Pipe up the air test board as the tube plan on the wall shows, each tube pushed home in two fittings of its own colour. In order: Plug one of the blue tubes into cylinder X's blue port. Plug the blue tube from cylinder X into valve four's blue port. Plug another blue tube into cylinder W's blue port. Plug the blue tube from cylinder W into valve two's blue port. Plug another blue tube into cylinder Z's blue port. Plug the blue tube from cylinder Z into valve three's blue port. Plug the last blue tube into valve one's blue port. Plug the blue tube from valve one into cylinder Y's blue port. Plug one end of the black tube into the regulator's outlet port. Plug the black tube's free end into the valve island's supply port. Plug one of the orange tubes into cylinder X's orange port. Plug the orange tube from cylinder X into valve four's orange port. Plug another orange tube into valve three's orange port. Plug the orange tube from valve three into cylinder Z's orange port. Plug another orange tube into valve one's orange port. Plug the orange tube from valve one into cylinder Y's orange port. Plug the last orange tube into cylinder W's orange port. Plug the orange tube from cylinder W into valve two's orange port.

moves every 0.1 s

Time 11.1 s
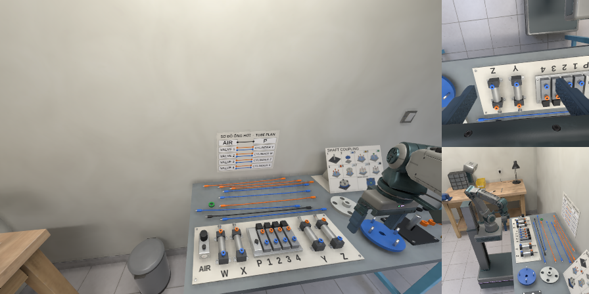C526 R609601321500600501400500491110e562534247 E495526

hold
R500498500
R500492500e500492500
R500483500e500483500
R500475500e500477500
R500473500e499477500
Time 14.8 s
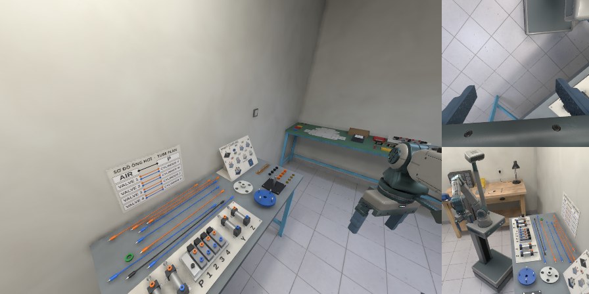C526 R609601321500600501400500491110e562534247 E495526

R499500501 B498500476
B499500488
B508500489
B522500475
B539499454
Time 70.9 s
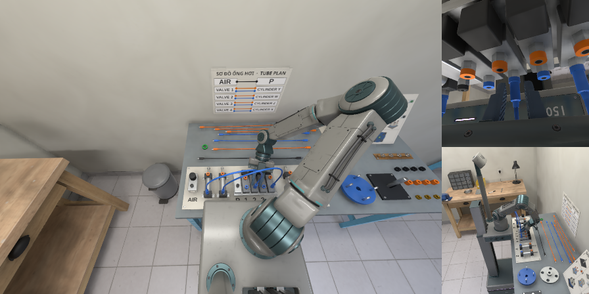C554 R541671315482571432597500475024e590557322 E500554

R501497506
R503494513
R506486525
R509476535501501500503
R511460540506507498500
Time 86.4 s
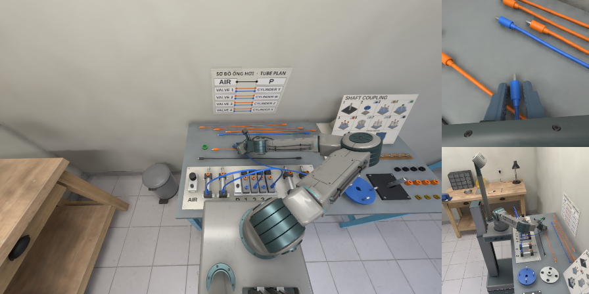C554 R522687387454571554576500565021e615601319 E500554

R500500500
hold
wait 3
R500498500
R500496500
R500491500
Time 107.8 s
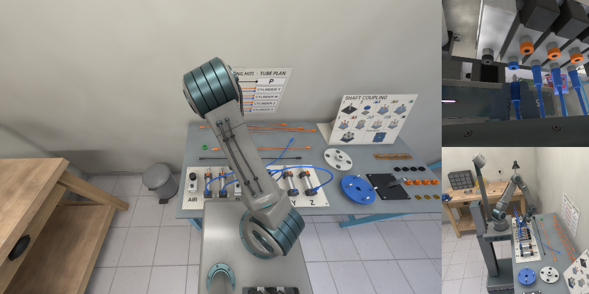C554 R530665316530571436590500543012e495544317 E500554

R501501497
hold
hold
hold
hold
R501502499499500499500
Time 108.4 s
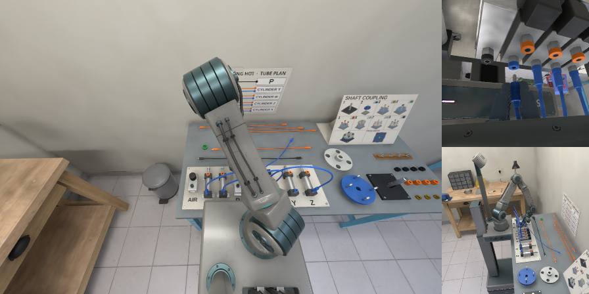C554 R530665315530571437590500543012e495544317 E500554

R501504498
R501506498498500499500
R501506498499500499500
R501505499499500499500
R500505500
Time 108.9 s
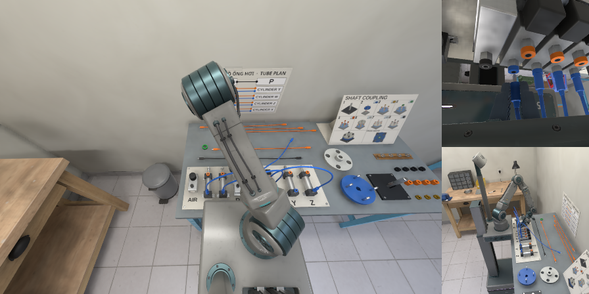C554 R531667314531569435590499543012e493547319 E500554

R500505500
R500507500
R500507500
R500508500
R500511500
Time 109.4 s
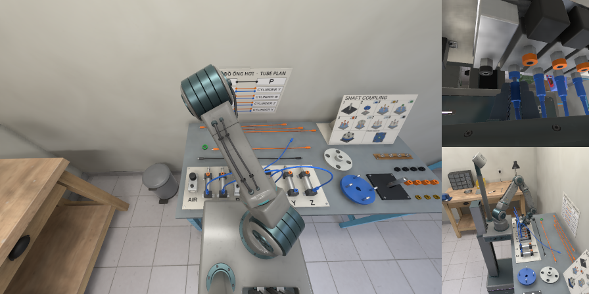C554 R531670314532568434590500543012e492550322 E500554

R501512499
R501514499
R501515498
R501513498
R501511499
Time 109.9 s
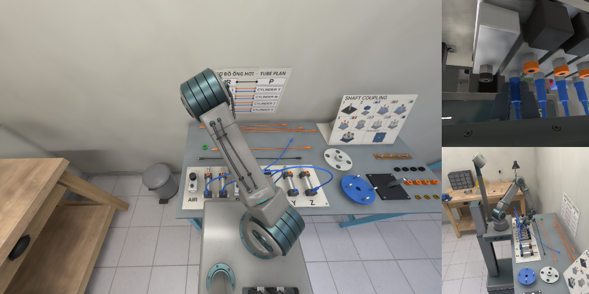C554 R531672314532567433590500543013e491553324 E500554

R501507500
R501503500
R500500501
R500498501
hold
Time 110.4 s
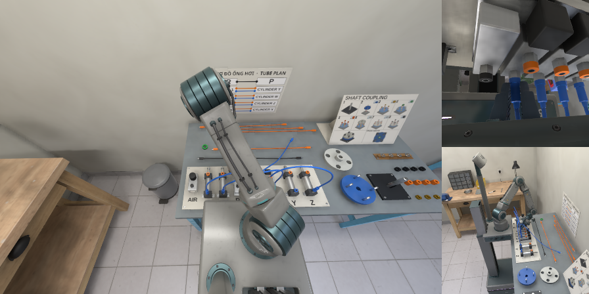C554 R531672314532568434590500543012e491551322 E500554

hold
hold
R500498501500500500512
hold
hold
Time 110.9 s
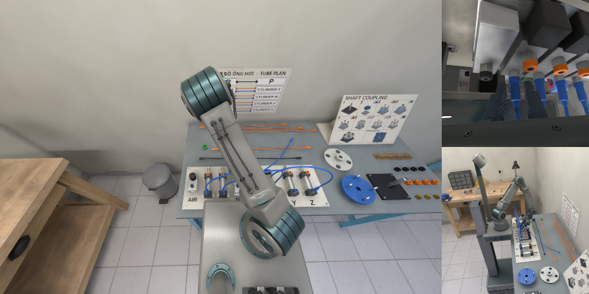C554 R531672314531569435590500543024e492551322 E500554

hold
R499500501
R497498506
R494493513
R489485524501500500500
R486475531503502501503
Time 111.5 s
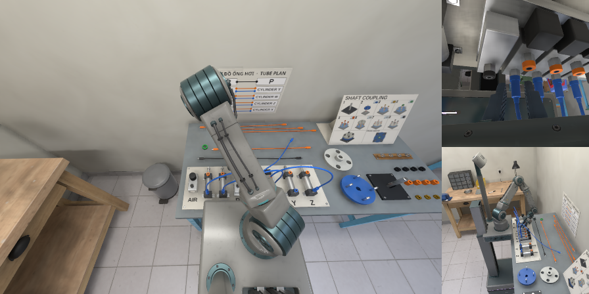C554 R528669319531569435590499543024e492550321 E500554

R485460535508507503500
R490451534514513506500
R501454534521518508500
R517466535526522508505
R534482538529524506500
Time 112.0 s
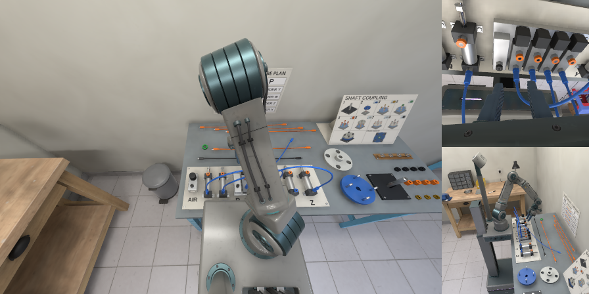C554 R526649337511587452598500521032e507532307 E500554

R548494539530524504500
R555501539530523501500
R558502540531523498504
R559503540531524495500
R560503540530524493503
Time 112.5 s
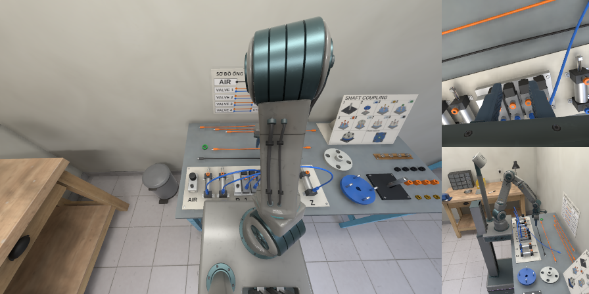C554 R552648357500600501598501479036e523526302 E500554

R560503540529524490500
R557502538526522489500
R546502530521518489500
R535502523516513491500
R528502520513511492500
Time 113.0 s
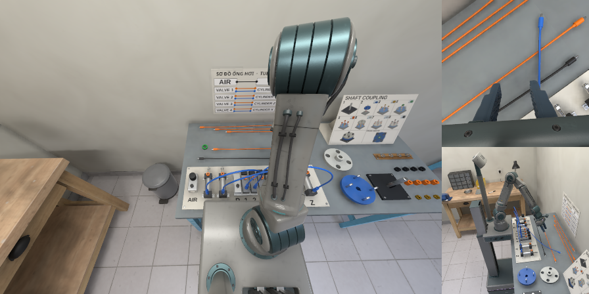C554 R578649373522591536585500447039e533527307 E500554

R528502519512510492505
R531502520512508491500
R534501521512506491500e541508508
R536500523512504491500e534511512
R537504527511502492500e536516516
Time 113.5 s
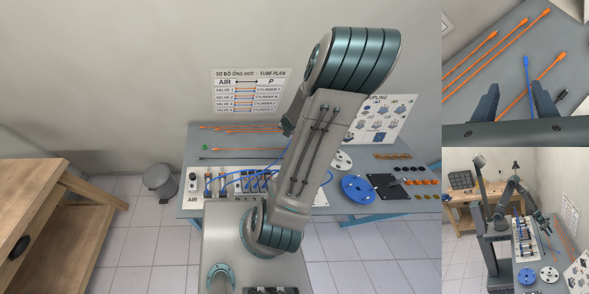C554 R594649383540577549578500437044e550530311 E500554

R546510532508502494500e550523517
R550522533504501496500e554531522
R544540528e556540525
R528552520e551545526
R515555510e541543523
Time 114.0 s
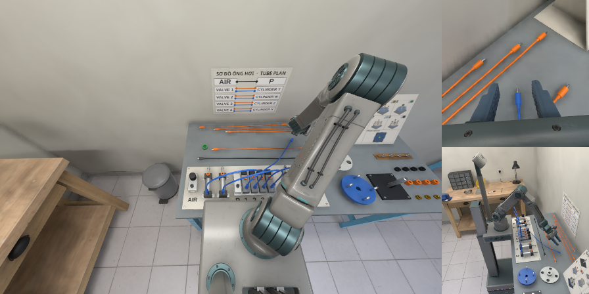C554 R613660396546571554576500435044e575546321 E500554

R505547504e533537516
R499534500e526528508
R499519500e516517503
R499508499e506507501
Re501502501
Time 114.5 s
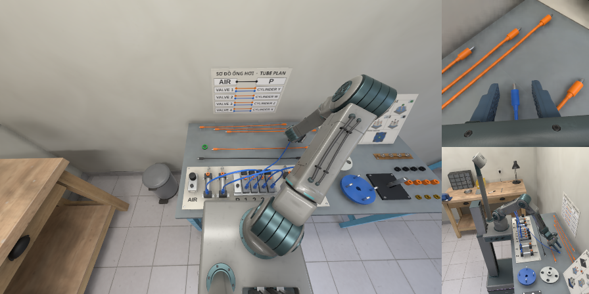C554 R615678398546571554576500435044e586558326 E500554

hold
hold
R500506501500500500478
R500512501
R500520502500501500500
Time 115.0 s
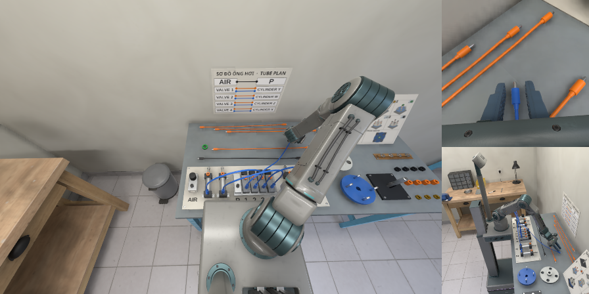C554 R615680398545571554577500436022e587560327 E500554

R500522502
R499520502
R499515500
R500507500
R500503500500500500478
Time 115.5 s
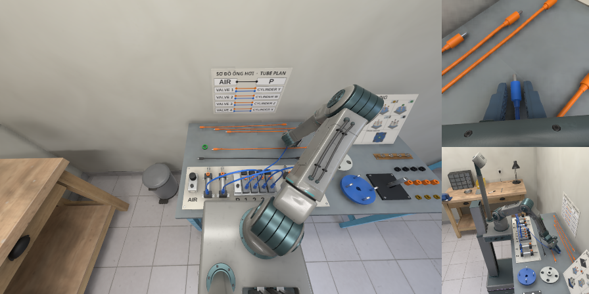C554 R615688399546571554576500435022e590567330 E500554

hold
hold
hold
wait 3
R501499500
R501496500
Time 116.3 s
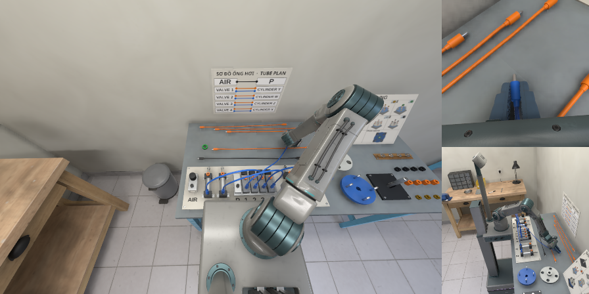C554 R615688399546571554576500435012e590567330 E500554

R501491500
R500484499
R500472499499498501500
R500460498496495503500
R499456494490489507500
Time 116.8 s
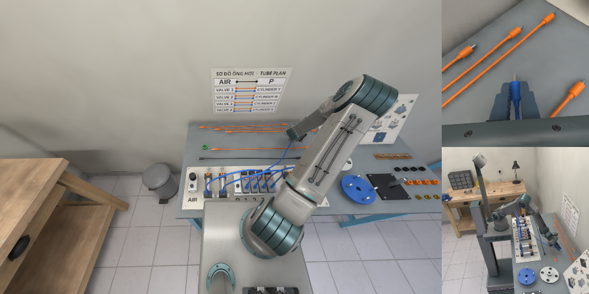C554 R615675398542574553579500438012e586557326 E500554

R496459489484483511500
R494466484480481513500
R491472478478481513500e451477505
R488480469475485512500e456487510
R488487457472491511500e466494510
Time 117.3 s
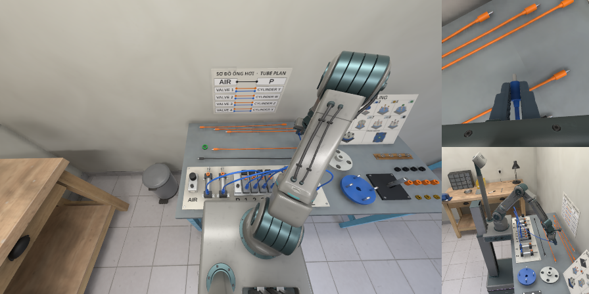C554 R611661387511595530593501464012e567542322 E500554

R486494448470498511500
R484499443470503511500
R484502441471507511500
R484503440471509512500
R484503440471504512500
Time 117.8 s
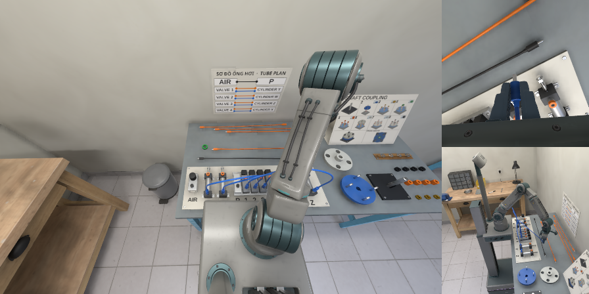C554 R603660359491598483590501457012e558543327 E500554

R483503441470498512500
R483504441471492512500
R483504441471490511500e501516515
R483506438474489509500
R483507436478489506500
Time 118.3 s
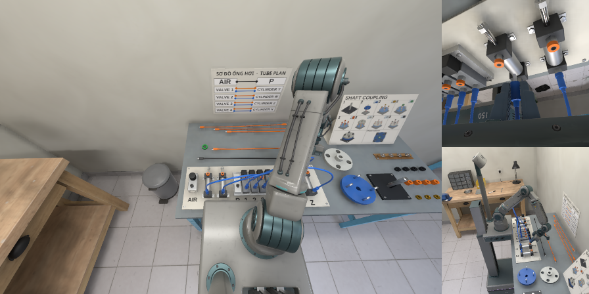C554 R595662333480580443595501468012e558549333 E500554

R484508441486492504500
R486508450
R491506464498499500500
R495504478
R498502491
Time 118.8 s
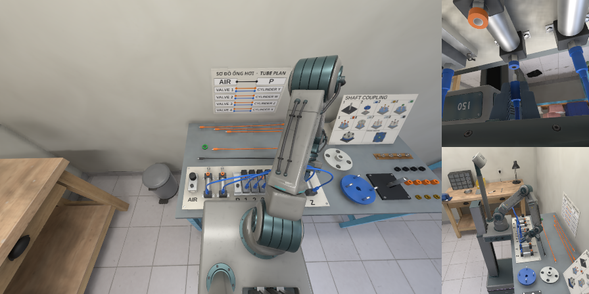C554 R589665311482571432597500475012e556549334 E500554

R499501497
hold
hold
hold
R500502500499500500500
R500505499498500501500
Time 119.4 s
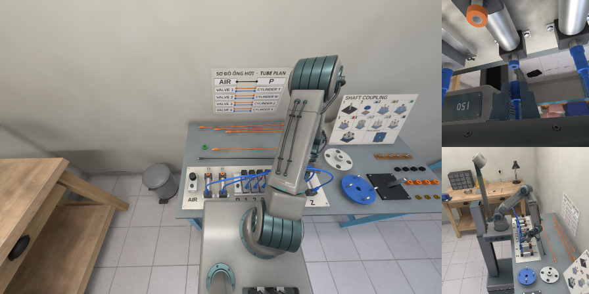C554 R589665310482571432597500475012e556549334 E500554

R500506499498500501500
R500506499
R500505500499500500500
R500504500
R500505501e504503502
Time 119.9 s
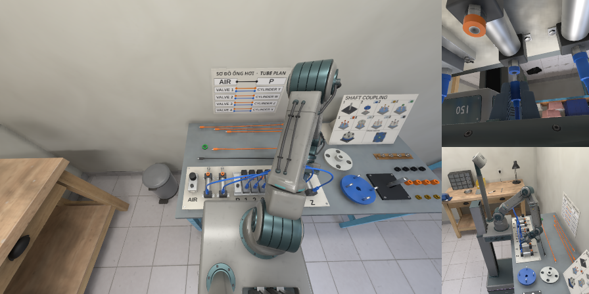C554 R589668310482569430597500475012e557552336 E500554

R500507500
R500508499
R500508500
R500511500
R500513499
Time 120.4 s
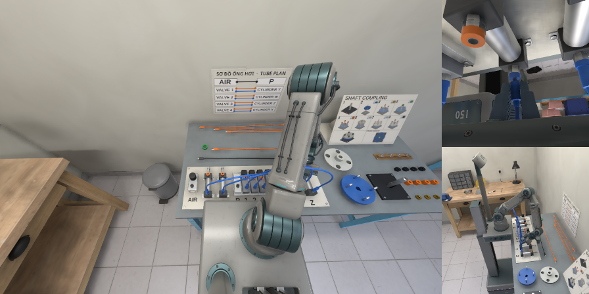C554 R589671310481568429597500475012e558555338 E500554

R500514499
R500516498
R500515498
R500512499
R500508500
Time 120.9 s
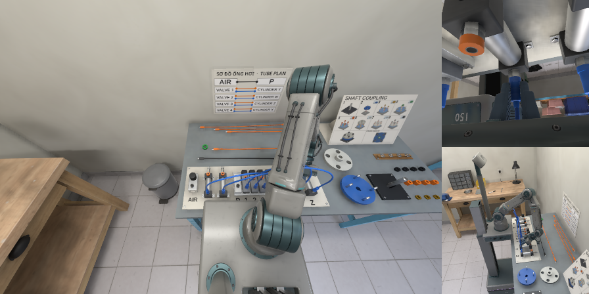C554 R590672310481567428597500475012e559556340 E500554

R500504500
R500501501
R500500501
hold
hold
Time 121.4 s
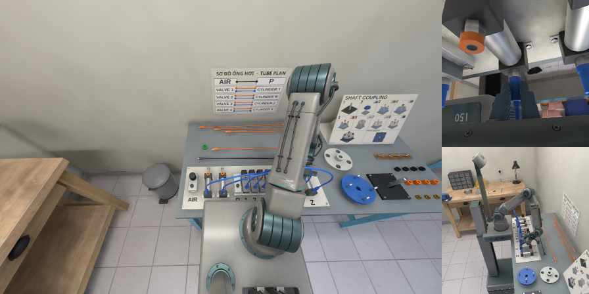C554 R589672310481568429597500475012e558555338 E500554

R501499501501500500512
hold
hold
hold
R500499503
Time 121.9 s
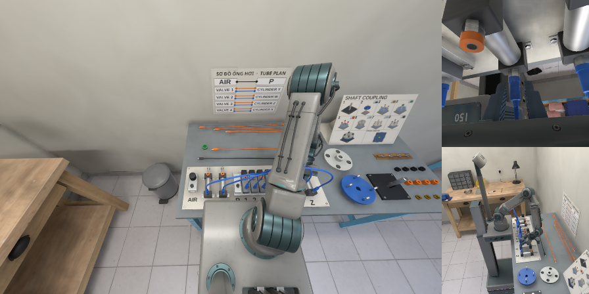C554 R589672310481569430597501475024e558555338 E500554

R502497509
R504492518
R507484528
R509471535503496499503
R509456537508489498500e484469476
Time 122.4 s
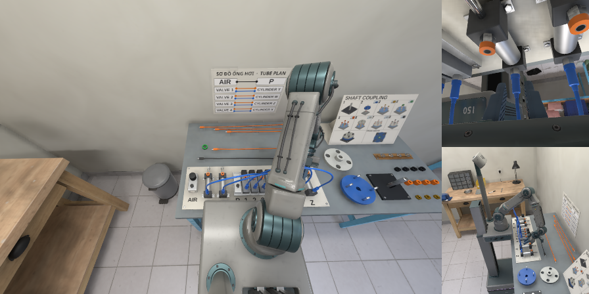C554 R592665320483570430597501477028e556553337 E500554

R501451533514482498500e477455461
R490457528519476499500
R475472524522472500503
R460485521524470502500
R449494518524470505500
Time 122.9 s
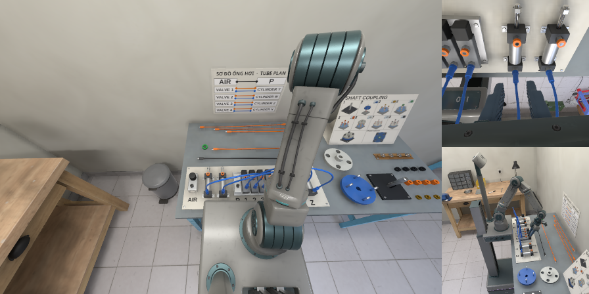C554 R584647334508589455598500518030e543531313 E500554

R443499517523470508500
R440502517522471510504
R439503516521471512500
R439502515519470514500
R438501515518470516500
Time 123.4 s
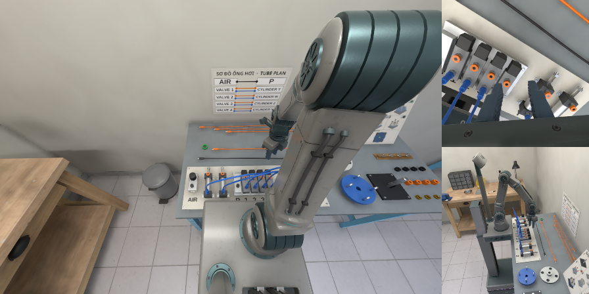C554 R555648342504600495577500564034e538521291 E500554

R438501516516470518504
R438502516514470520500
R438502515512470522500
R438502515510470523500
R437501516508471525504
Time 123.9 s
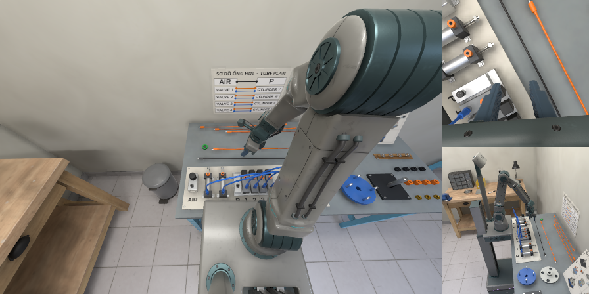C554 R527648349473596512539500592038e540521291 E500554

R435501517506472526500
R432501518504477526500e516521549
R429502519502485525500
R429505519501493520504
R430511519500498513500
